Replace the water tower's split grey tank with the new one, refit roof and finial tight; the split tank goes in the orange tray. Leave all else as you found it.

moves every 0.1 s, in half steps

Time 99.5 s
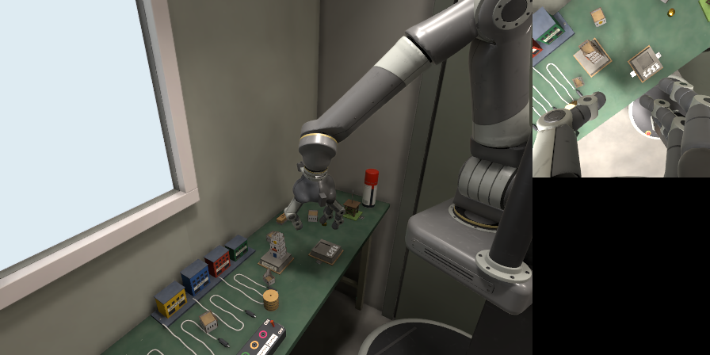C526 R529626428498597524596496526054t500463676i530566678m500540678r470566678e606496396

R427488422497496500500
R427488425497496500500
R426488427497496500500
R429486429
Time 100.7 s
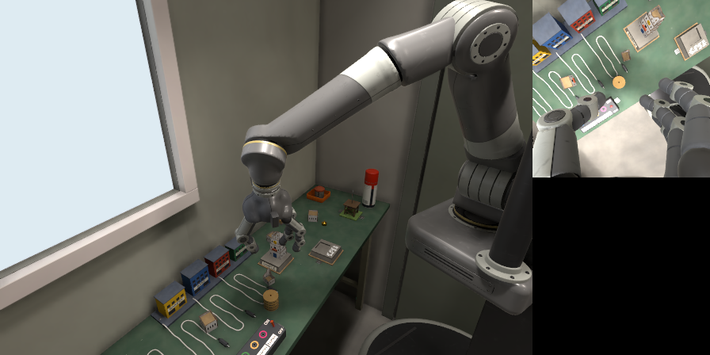C526 R500621399497598520595496530054t500463676i530566678m500540678r470566678e589506384

R500504500t500496500i500497500m500498500r500497500
R500518500503494500500i500489500r500489500
R502538501504488501500i500489500
R502560501504484501500i500489500r500489500
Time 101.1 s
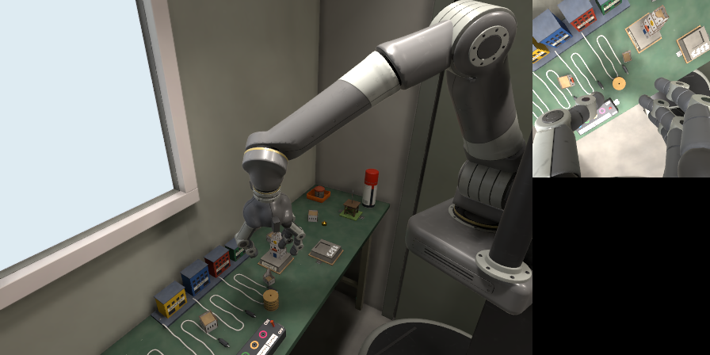C526 R500625399496597522594496535056t500460676i530557678m500539678r470558678e588508383

R502578501503480503500i500489500r500489500
R502588501505476504500i500488500r500489500
R502590501506474505500i500488500r500488500
R503588500505476504500t500502499i500500499m500499499r500500499
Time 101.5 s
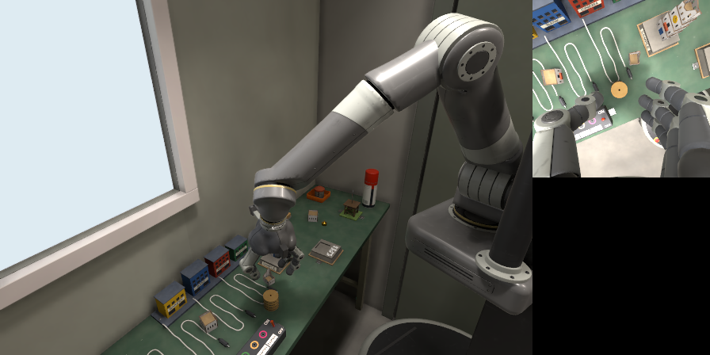C526 R500644399490596525586496550056t500459676i530544678m500538678r470545678e582513380

R503580500505480504500t500509498i500499499m500495499r500498499
R502560501503484503500t500500499i500499500m500500499r500499500
R503540500502488501500t500504499i500495500m500498500r500495500
R502518501500494503500t500496501i500495501m500503501r500494501
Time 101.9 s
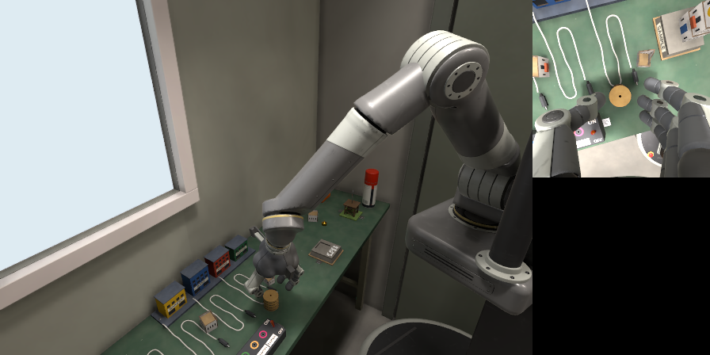C526 R501658399486596525580496560050t500463675i530542678m500536677r470543678e577519377

Ri500496500r500496500
R501498498
Rt500498500m500501500r500499500
R500502500
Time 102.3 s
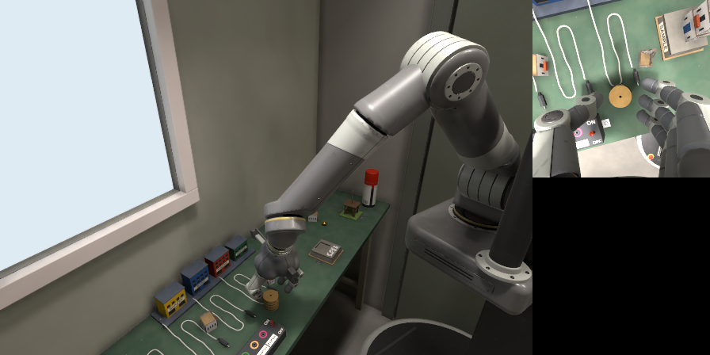C526 R501658399485596525579496561055t500460676i530539678m500538678r470539678e577519376

R500514500
R500526500
R500534500
R500534500
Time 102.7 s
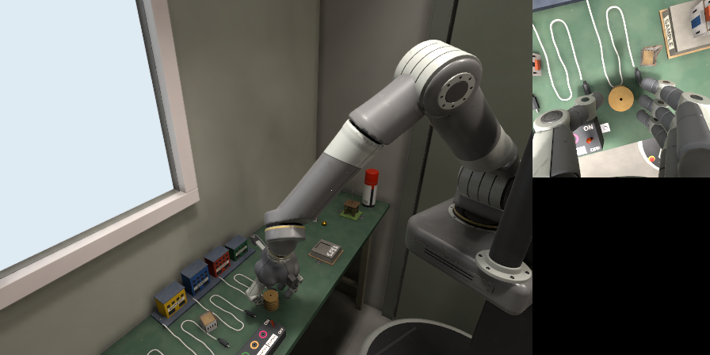C526 R501665399485596525579496561056t500460676i530539678m500539678r470539678e574522375

R502528501
R500520500
R500512500
hold
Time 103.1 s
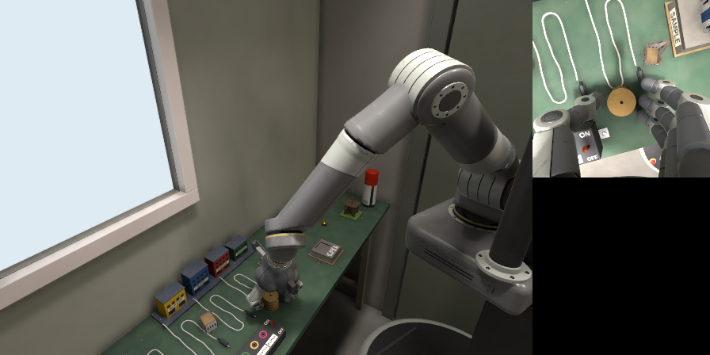C526 R501669399485596525579496561056t500460676i530539678m500539678r470539678e572525374

hold
hold
Rt500505500i500495500m500495500r500495500
hold
Rt500505500i500495500m500495500r500495500
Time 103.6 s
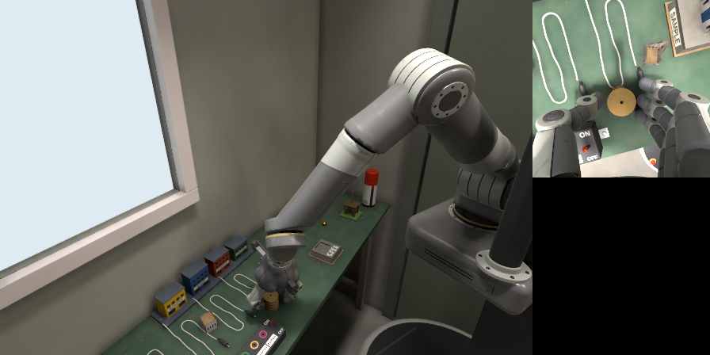C526 R501668399485596525579497561048t500463676i530535678m500535678r470535678e572525374

Rt500505500i500495500m500494500r500495500
Rt500503500i500499500m500498500r500498500
Rt500513497i500494499m500493499r500493499
Rt500503500i500499500m500498500r500498500
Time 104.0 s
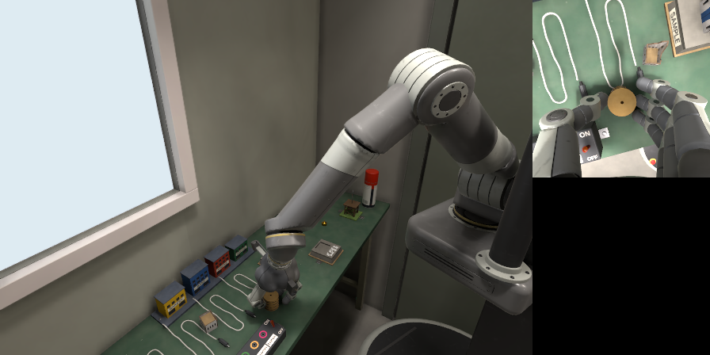C526 R501668399485596525579497561039t500469675i530530678m500531678r470529678e572525374

Rt500507498i500496499m500494498r500496499
R503488503t500510497i500495499m500490498r500495499
R506466505t500507498i500497499m500493498r500497499
R520452520500504500500i500498500m500493499r500498500
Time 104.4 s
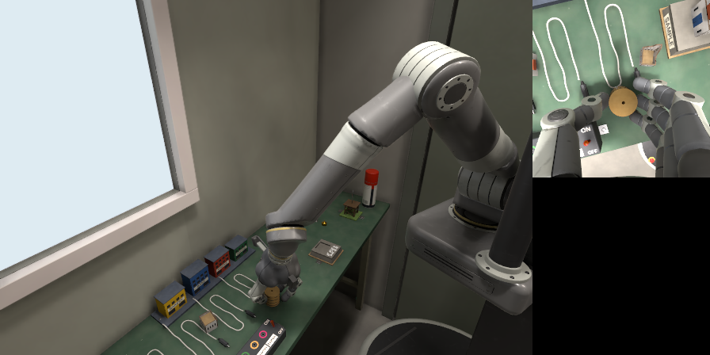C526 R502663400485596525579497561038t500470675i530526677m500532678r470525677e574522375

R545454543500508500500t500503500i500500501m500494499r500501501
R563462561500512500500t500501500i500501501
R573472572500514500500t500500501i500502501m500494499r500502501
R576480575501514498500m500495499r500502500
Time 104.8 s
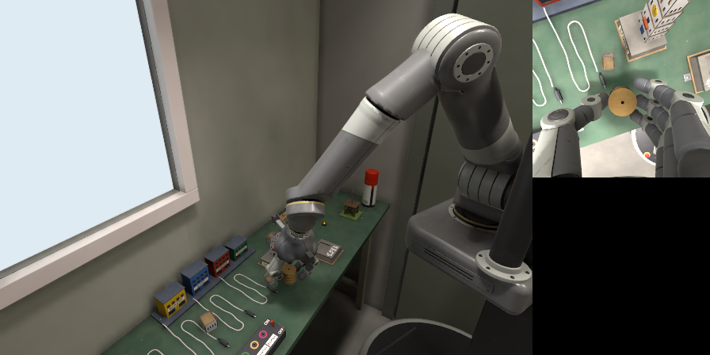C526 R516656414487596526585497553040t500469676i530527678m500531679r470527678e582512381

R576482575501516498500t500501500i500502500m500496499
R576482575501516498500t500501499
R576482577501514498500
R573482580500514500500i500501500r500501500
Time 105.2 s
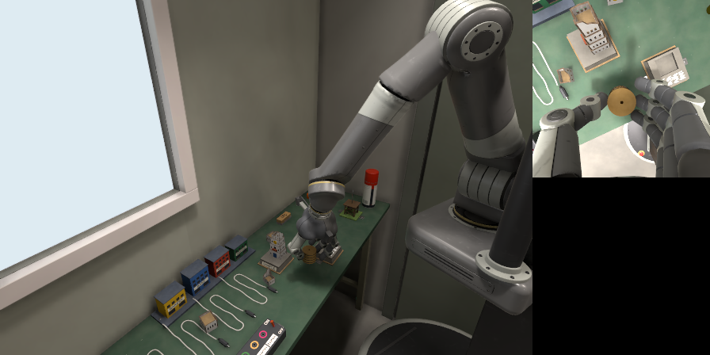C526 R533652431490596528590497544040t500468676i530529678m500531678r470528678e590505387

R571480581500516500500t500501500
R569480582501516498500
R568482584501516498500t500502500
R567482585501516498500t500503499i500499500r500499500e525480548
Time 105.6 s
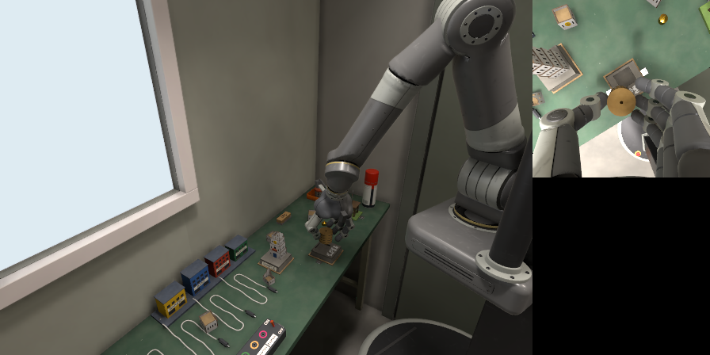C526 R548648449493596529595497532040t500467676i530529678m500531678r470529678e596500397

R563482587501516498500e524482549
R558482589501516498500e521488544
R556480592501514498500t500502500e518490541
R555480593500514500500t500501500i500501500r500501500e516492540
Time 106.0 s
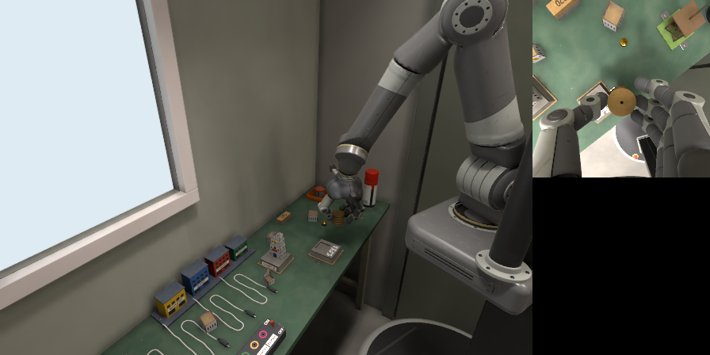C526 R562643469497596529598497521040t500468676i530528678m500531678r470528678e602496408

R552482594500516500500e510496540
R549482594501516498500e508500541
R546480597501514498500
R546482597501514498500
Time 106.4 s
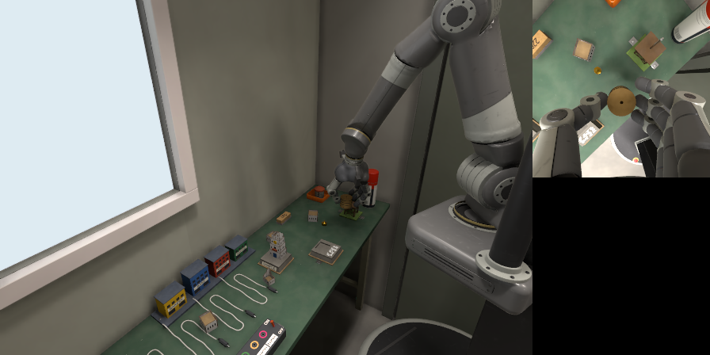C526 R573639491500596529599497510040t500467676i530529678m500531678r470529678e605495417

R545482598501516498500
R545482596501516498500t500502499r500499500
R545484593502514501500
R538492576502512501500
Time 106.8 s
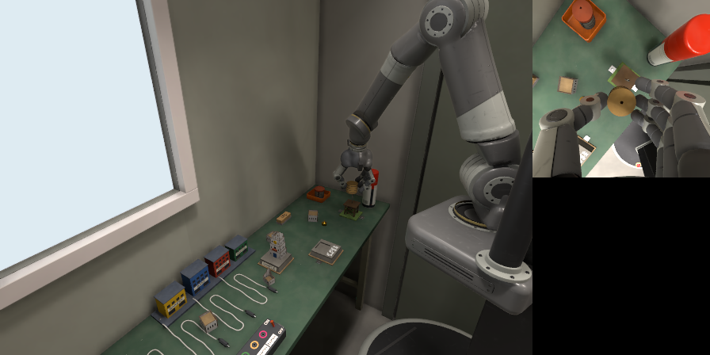C526 R583636511503596529600497499040t500468676i530529678m500531678r470528678e604497427

R526504553501508498500t500503500i500499500
R512508529501504498500t500504500m500496499r500499500
R505504512
hold
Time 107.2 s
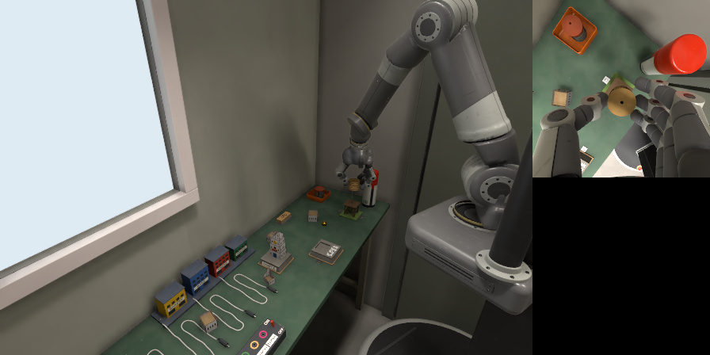C526 R586637517505596529600496496039t500468676i530529678m500531678r470527678e602499432

Rt500502499
Rm500497499r500501500
Rt500501499i500501500
R500502500t500501500
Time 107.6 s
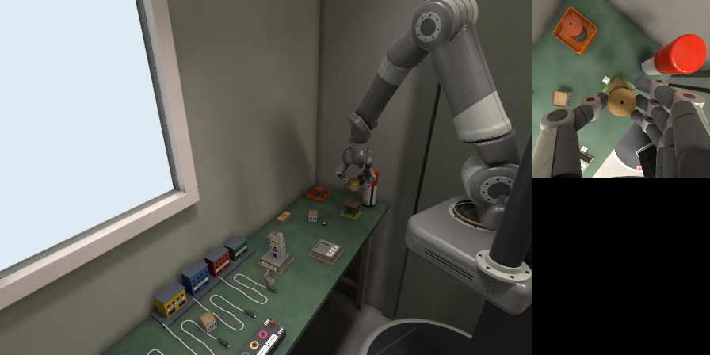C526 R586637517505596529600496496040t500468676i530529678m500531678r470528678e602499432

R498508499m500497500
R498516499t500502500
R498520499
R500524500
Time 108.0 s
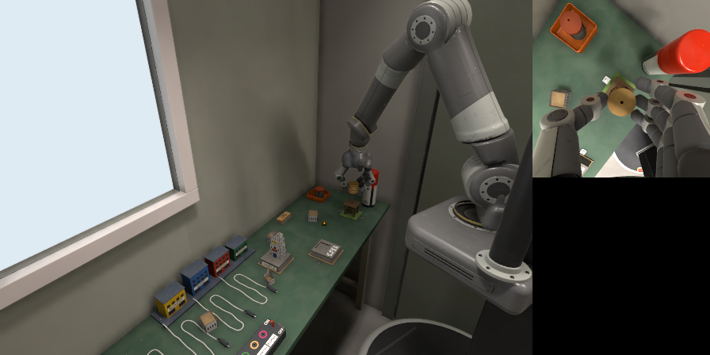C526 R585641517505596529600496496040t500468676i530529678m500531679r470528678e600500434

R500534500
R500544500t500501500
R500550500
R500548500
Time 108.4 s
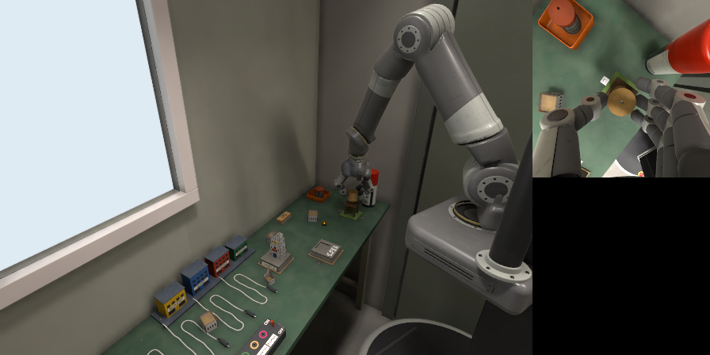C526 R585651517505596529600496496040t500467676i530529678m500531679r470528678e595504439

R501536498
R501522498
R500510500
hold
